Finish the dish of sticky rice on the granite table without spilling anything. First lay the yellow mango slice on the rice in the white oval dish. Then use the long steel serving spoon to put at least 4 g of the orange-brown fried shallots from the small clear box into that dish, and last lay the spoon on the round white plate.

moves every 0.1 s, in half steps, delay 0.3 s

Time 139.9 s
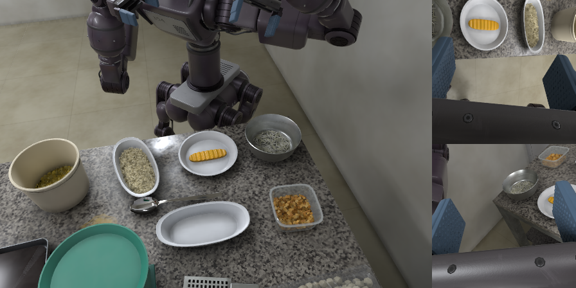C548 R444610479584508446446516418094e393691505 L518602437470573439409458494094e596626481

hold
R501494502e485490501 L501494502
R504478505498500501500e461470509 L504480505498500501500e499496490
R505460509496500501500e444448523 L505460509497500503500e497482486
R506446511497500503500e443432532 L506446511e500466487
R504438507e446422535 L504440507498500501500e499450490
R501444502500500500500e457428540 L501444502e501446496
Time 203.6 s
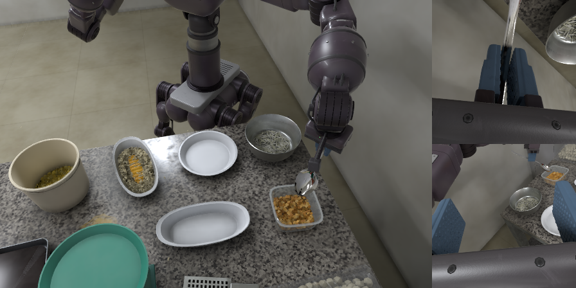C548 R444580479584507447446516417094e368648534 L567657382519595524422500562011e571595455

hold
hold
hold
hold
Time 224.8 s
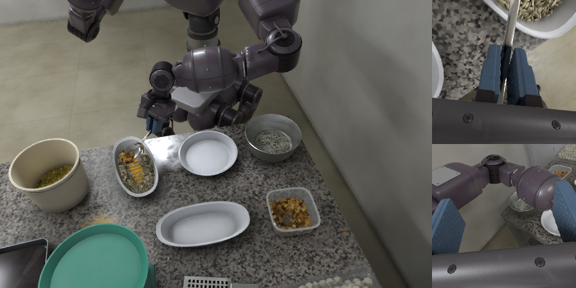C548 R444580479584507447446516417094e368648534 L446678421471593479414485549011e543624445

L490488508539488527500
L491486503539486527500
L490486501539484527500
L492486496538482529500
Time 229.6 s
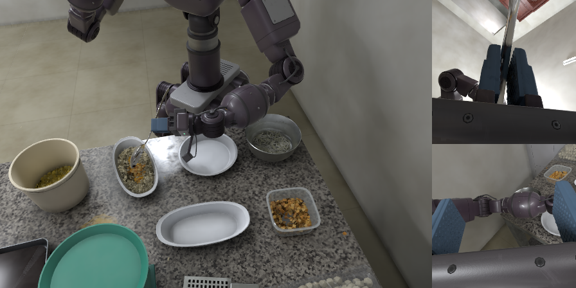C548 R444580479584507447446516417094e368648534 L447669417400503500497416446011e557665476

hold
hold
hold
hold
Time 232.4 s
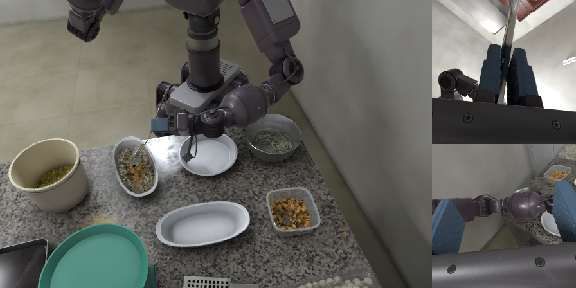C548 R444580479584507447446516417094e368648534 L447669417400503500497416446011e557665476

hold
hold
hold
hold
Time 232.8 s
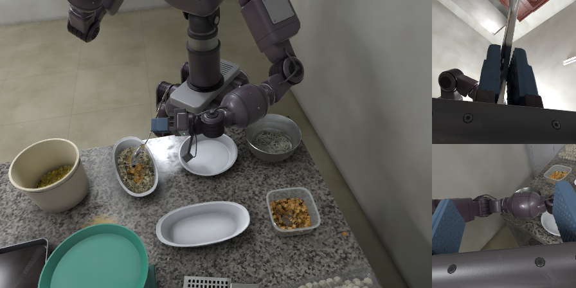C548 R444580479584507447446516417094e368648534 L447669417400503500497416446011e557665476

hold
hold
hold
hold
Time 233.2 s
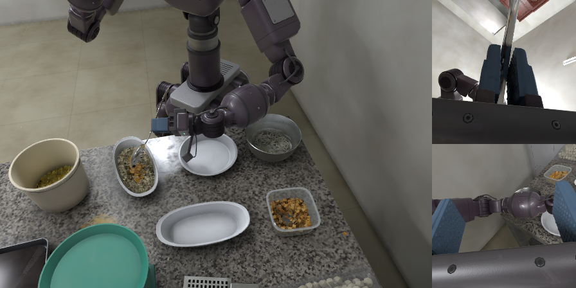C548 R444580479584507447446516417094e368648534 L447669417400503500497416446011e557665476

hold
hold
hold
hold
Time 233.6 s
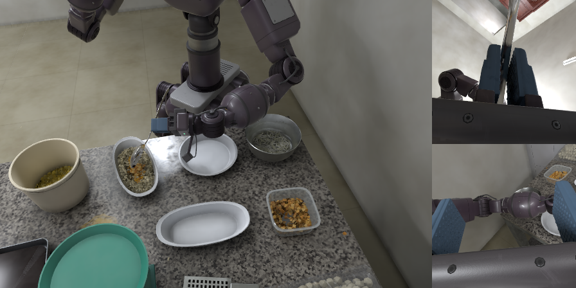C548 R444580479584507447446516417094e368648534 L447669417400503500497416446011e557665476

hold
hold
hold
hold
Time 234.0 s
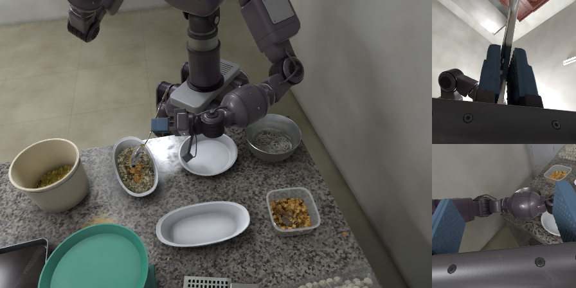C548 R444580479584507447446516417094e368648534 L447669417400503500497416446011e557665476

hold
hold
hold
hold
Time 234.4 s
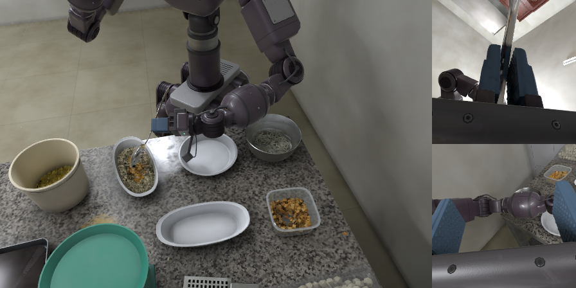C548 R444580479584507447446516417094e368648534 L447669417400503500497416446011e557665476

hold
hold
hold
hold
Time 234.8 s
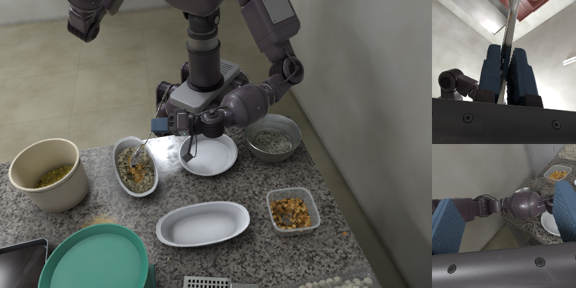C548 R444580479584507447446516417094e368648534 L447669417400503500497416446011e557665476

hold
hold
hold
hold
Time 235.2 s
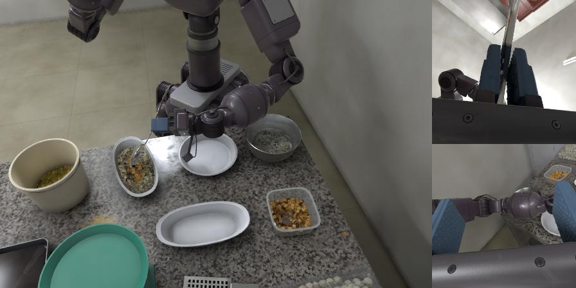C548 R444580479584507447446516417094e368648534 L447669417400503500497416446011e557665476

hold
hold
hold
hold
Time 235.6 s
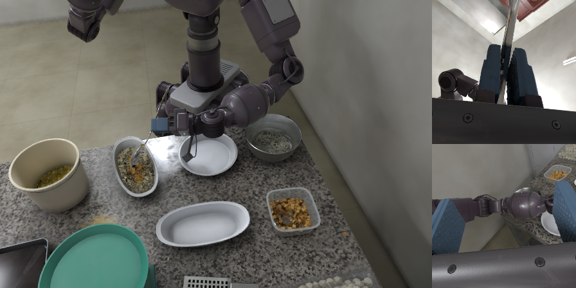C548 R444580479584507447446516417094e368648534 L447669417400503500497416446011e557665476

hold
hold
hold
hold
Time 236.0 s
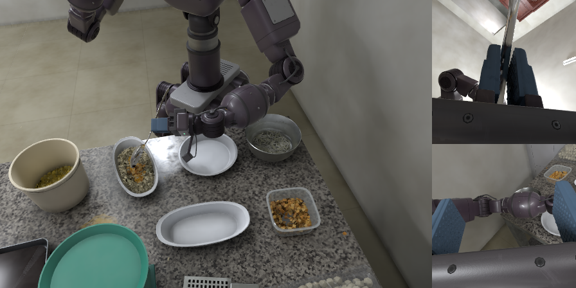C548 R444580479584507447446516417094e368648534 L447669417400503500497416446011e557665476

L496482499502500495500
L494460496504500488500
L500430487507498477500
L513418483508498468500
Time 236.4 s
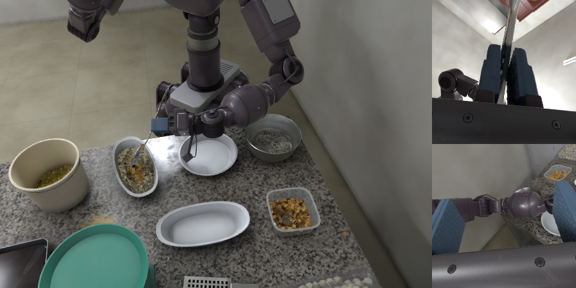C548 R444580479584507447446516417094e368648534 L447669417400504500497416445011e557665476

L538422470511498463500
L565446461512498462500
L579466454513498464500
L583478453511498465500
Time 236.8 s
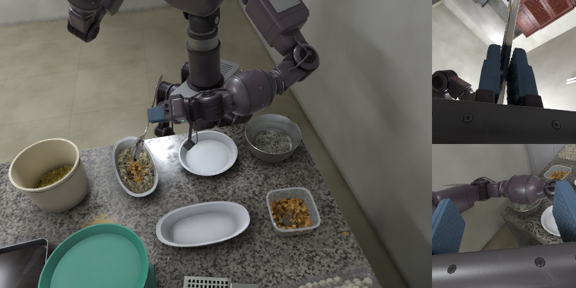C548 R444580479584507447446516417094e368648534 L448655415402521500483421441011e563647465

L582482455509498465500
L582484455509498465500
L581488453512498466500
L581490451512498466500
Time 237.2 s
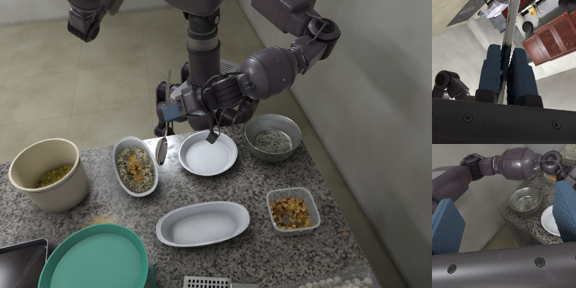C548 R444580479584507447446516417094e368648534 L464648406411546501465434434011e572623459

L579492454512498466500
L579494454509498465500
L579498454509498465500
L579500452511498465500
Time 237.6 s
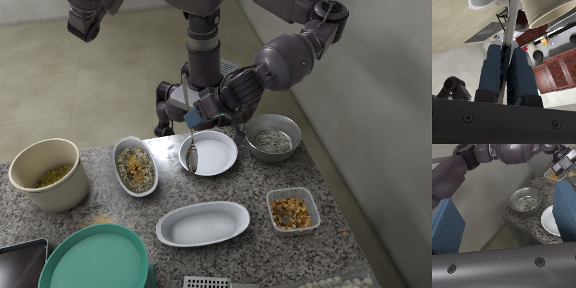C548 R444580479584507447446516417094e368648534 L481646396424565504452449429011e574610458

L577504453512498466500
L577506455510500467500
L579516454509500465500
L579526454511498465500
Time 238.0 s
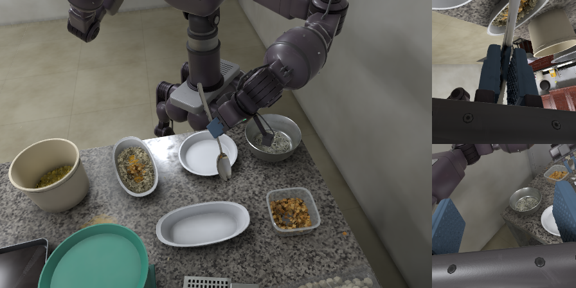C548 R444580479584507447446516417094e368648534 L497645387442581509443468424011e572604455

L572540457510498467500
L565546461509500471500
L549540471506500479500
L531530481503500484500
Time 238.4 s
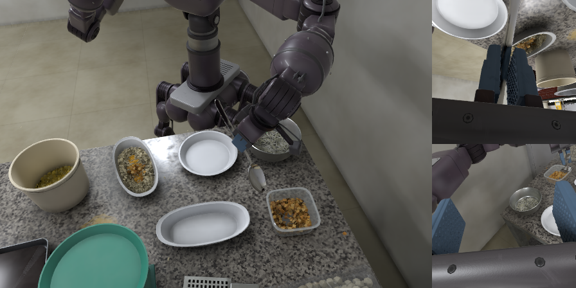C548 R444580479584507446446516417094e368648534 L514649378463591516439488422011e565603451

L516516492
hold
L500502500
hold
